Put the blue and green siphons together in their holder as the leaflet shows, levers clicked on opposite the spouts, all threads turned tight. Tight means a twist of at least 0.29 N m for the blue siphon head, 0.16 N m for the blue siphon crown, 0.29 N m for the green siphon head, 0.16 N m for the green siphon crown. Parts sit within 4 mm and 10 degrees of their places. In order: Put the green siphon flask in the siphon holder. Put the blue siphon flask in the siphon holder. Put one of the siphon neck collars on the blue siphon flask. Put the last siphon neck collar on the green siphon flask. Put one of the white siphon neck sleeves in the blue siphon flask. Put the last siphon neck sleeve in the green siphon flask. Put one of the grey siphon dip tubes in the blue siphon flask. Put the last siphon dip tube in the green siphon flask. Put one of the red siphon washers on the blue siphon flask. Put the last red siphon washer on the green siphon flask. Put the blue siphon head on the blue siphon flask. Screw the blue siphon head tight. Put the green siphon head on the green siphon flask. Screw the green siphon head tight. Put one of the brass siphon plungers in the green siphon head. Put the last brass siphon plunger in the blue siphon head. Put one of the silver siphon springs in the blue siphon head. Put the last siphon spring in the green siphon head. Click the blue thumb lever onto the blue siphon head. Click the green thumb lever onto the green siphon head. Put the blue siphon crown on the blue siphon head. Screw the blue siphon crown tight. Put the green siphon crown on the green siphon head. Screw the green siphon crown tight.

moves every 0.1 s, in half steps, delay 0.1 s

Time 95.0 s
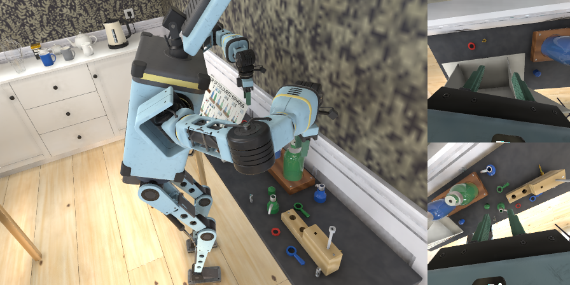C537 R552663443500600501515501401038e504605381 L517683570500600500509500400061e483619639

R515506393
R517506393
R517510393
R517514393
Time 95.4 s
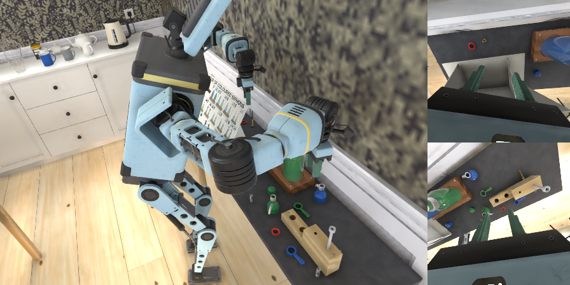C537 R555664420500600501516501401038e493609373 L517682570500600500509500400061e483619639

R515520395
R515526397498500500500
R514536403e485510488
R512546423498500500500
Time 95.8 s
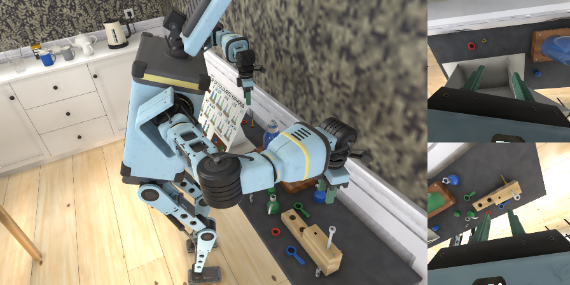C537 R559668397500600501516501401038e487615369 L517682570500600500509500400061e483619639

R508552446
R503548472
R501532492
R502516502
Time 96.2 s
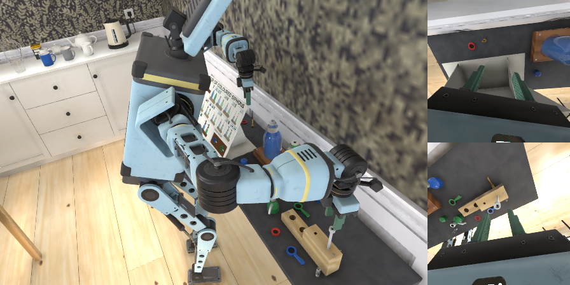C537 R561679385500600501516501401038e486617368 L517682570500600500509500400061e483619639

R500508502
hold
hold
hold
